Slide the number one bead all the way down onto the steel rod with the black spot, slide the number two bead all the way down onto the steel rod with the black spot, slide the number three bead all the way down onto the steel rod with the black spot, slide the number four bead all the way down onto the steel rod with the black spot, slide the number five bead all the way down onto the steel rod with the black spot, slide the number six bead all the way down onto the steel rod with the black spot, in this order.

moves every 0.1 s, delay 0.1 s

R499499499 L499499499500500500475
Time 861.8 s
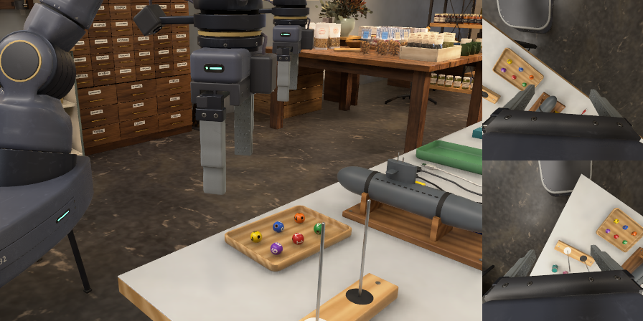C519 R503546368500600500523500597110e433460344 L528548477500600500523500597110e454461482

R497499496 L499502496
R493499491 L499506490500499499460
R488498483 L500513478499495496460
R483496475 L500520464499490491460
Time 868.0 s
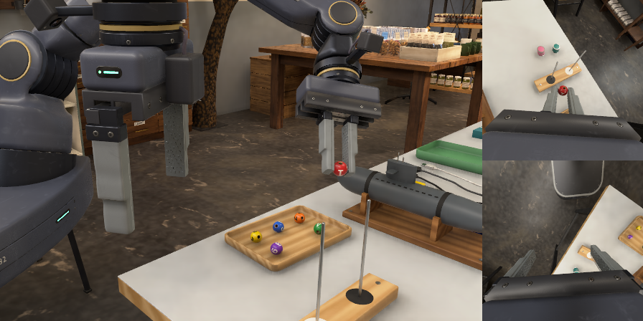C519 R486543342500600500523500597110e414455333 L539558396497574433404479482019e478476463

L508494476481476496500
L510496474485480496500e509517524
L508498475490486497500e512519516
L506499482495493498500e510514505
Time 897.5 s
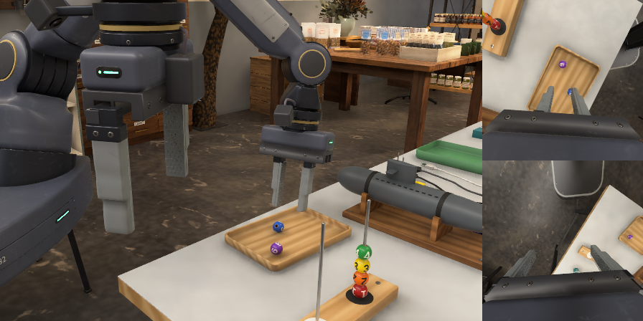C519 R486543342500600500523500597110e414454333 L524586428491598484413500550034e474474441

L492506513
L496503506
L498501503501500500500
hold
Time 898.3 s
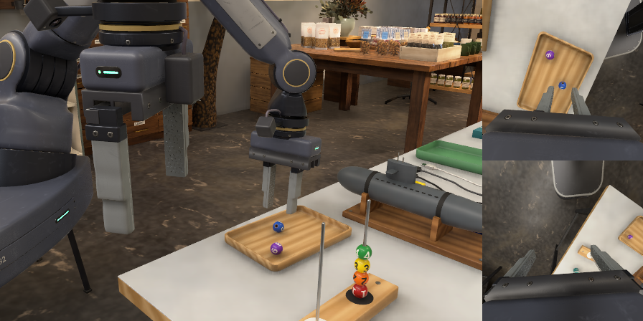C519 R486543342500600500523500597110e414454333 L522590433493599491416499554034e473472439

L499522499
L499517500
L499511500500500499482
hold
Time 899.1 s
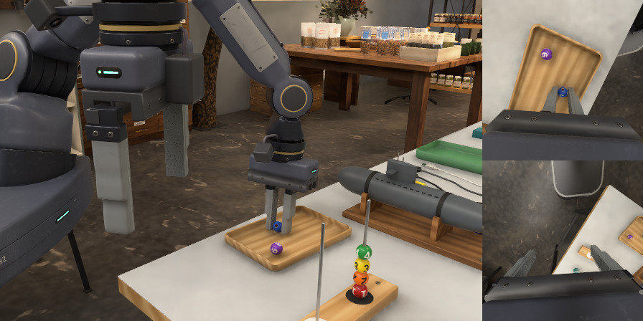C519 R486543342500600500523500597110e414454333 L522599433495599491416501554019e477478439

L499498500
L499492500500500500496
L500482499499499501500
L502467494496498502500
L504456487492496505500
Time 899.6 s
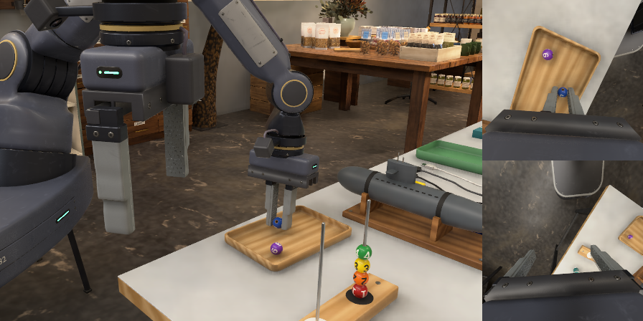C519 R486543342500600500523500597110e414454333 L522595433494599490415501553019e476476439

L508450478486493508500
L511451470480490511500
L515453462476488512500e507504518
L517457458475487511500e511509514
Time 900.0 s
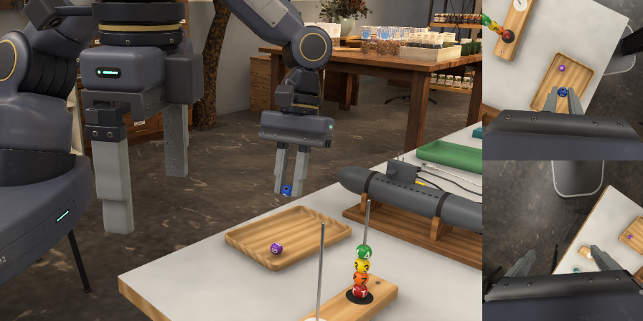C519 R486543342500600500523500597110e414454333 L525576424486595471411501545019e472471446

L519463452473487510500e514513511
L520469449473487509500
L522475446473487508500
L522481445474488506500
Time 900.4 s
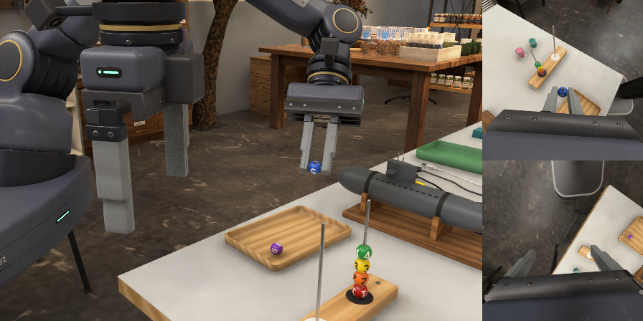C519 R486543342500600500523500597110e414455333 L533560405482575437404500528019e477475450

L521489449478490504500
L518494457485493502500
L512498470492496501500
L507500480
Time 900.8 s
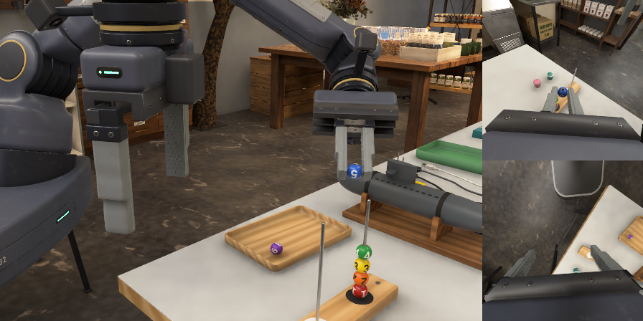C519 R486543342500600500523500597110e414455333 L542555385488552416401500515019e484483450

L503501491
hold
hold
hold
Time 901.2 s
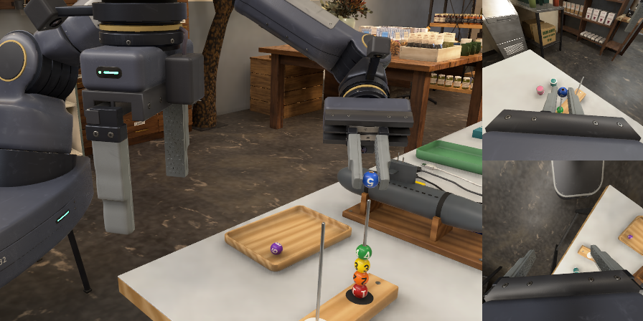C519 R486543342500600500523500597110e414455333 L544555379489550414401500513019e485486448

L499502500
L499505500500500499500
L499508500
L499509501501500499500
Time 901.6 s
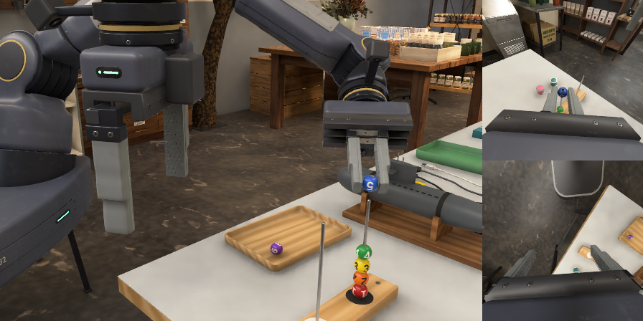C519 R486543342500600500523500597110e414455333 L544557379489550414401501513019e486486448

L499510501
L499509500
L499510500
L499512501
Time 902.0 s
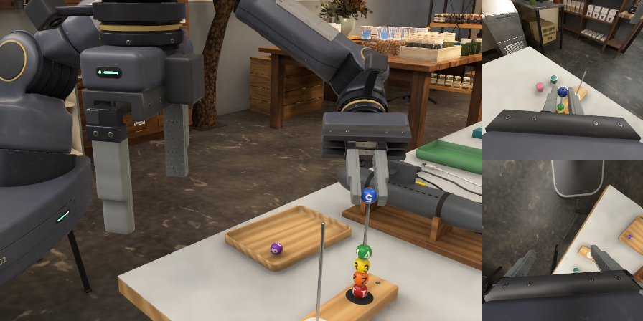C519 R486543342500600500523500597110e414455333 L544561379489551415401501513019e487488448

L499516501
L499521500
L499523500
L499521500500499499515
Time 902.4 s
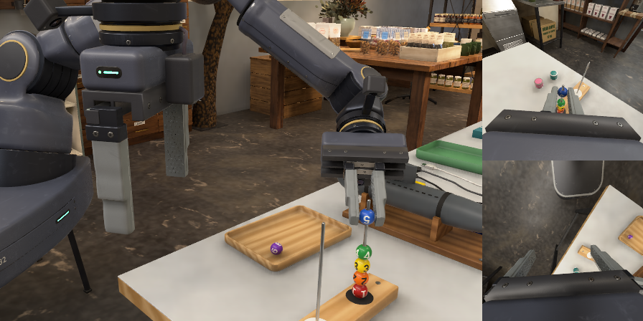C519 R486543342500600500523500597110e414455333 L544569379489551415401501513019e489492448

L499516501
L499509501
L499504500
L499501500
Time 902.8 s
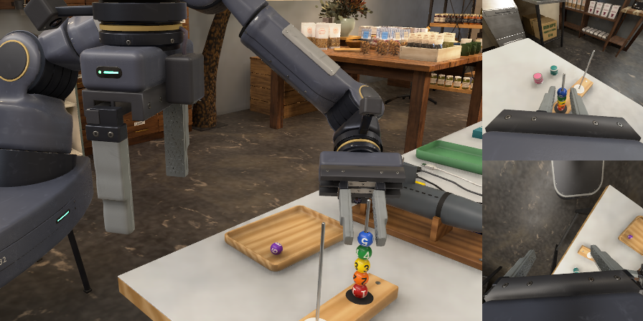C519 R486543342500600500523500597110e414455333 L544575380490551415401502512034e491496448

hold
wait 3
L500498507
L500497515500501500500
L499496524504507499500
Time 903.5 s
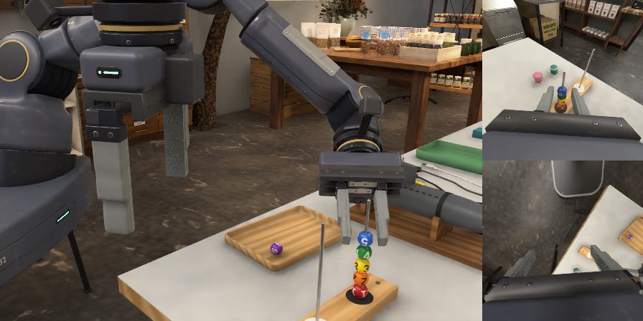C519 R486543342500600500523500597110e414455333 L544575380490551415401502512034e491496448

L497496529509514498500
L494498527513520497500
L491501521516524495500e503510481
L490503515516525493500e502510477
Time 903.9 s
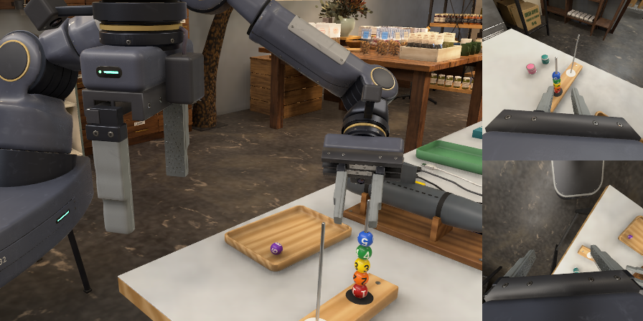C519 R486543342500600500523500597110e414455333 L543574392475563426406502534034e491496448

L489503513515525492500e499507478
L489504513514525491500
L489504513514525489500
L488504512513526487500
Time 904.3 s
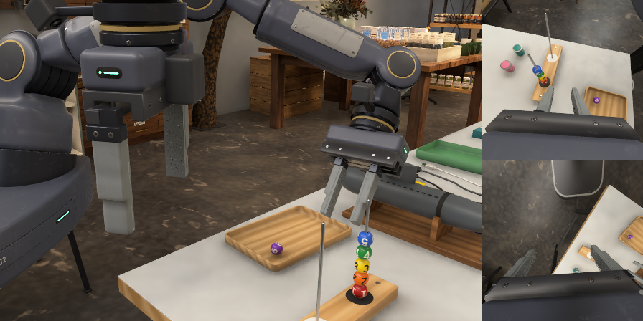C519 R486543342500600500523500597110e414455333 L539576398462580453424502565034e491499440

L488504512512526487500
L488505512510526486500
L489505511509525485500
L488505511507525484500
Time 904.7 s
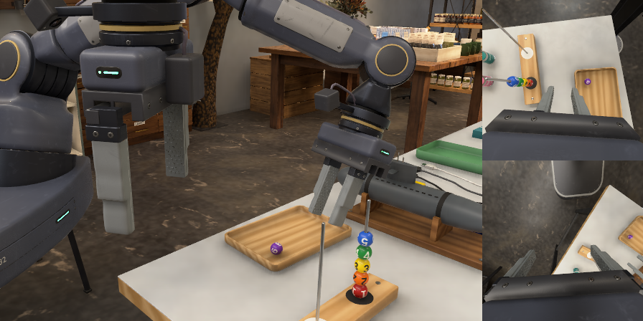C519 R486543342500600500523500597110e414455333 L535578403467592481454502589034e486493432

L488505510506525484500
L488506510504525483500
L489505509503525483500
L488506510501525483500
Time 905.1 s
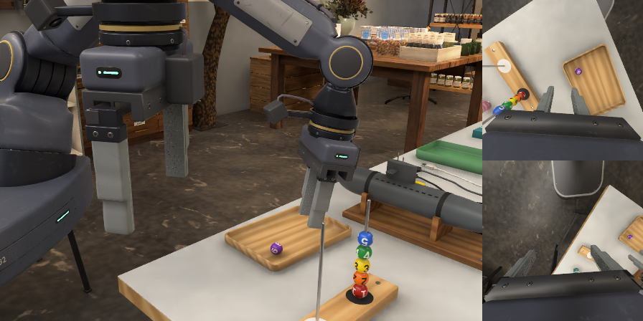C519 R486543342500600500523500597110e414455333 L530581406486599497488502599034e476481428

L488506509500525483500
L488506509498524483500
L488506508497524483500
L488506509496522485500
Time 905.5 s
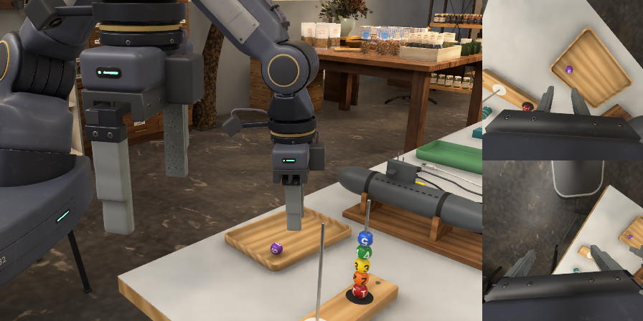C519 R486543342500600500523500597110e414455333 L526584410510599497525501597034e468471431

L488507508496518488500
L490507507497512493500
L492507506498506496500
L495504503
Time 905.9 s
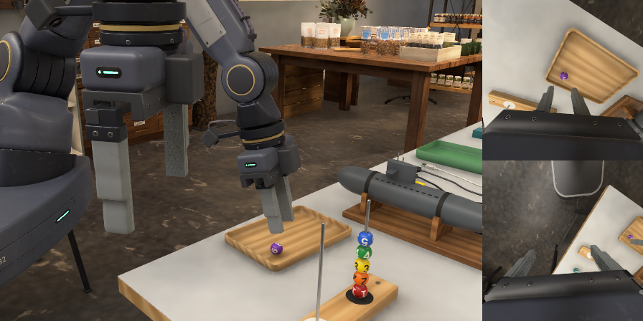C519 R486543342500600500523500597110e414455333 L521587413522597488546500589034e465467439

hold
L499499500500500500500
hold
L500501501
L500507501
